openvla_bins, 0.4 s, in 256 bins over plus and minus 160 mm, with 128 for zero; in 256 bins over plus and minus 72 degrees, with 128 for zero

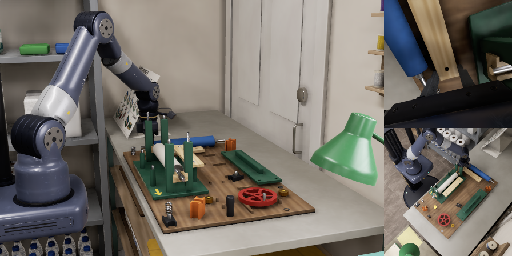R -155 86 1704, 1 97 25, 28 24 -93, 45. Base. Camera 1415, -1 -97 -25

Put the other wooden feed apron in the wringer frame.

127 70 111 128 131 129 82 128 128 128
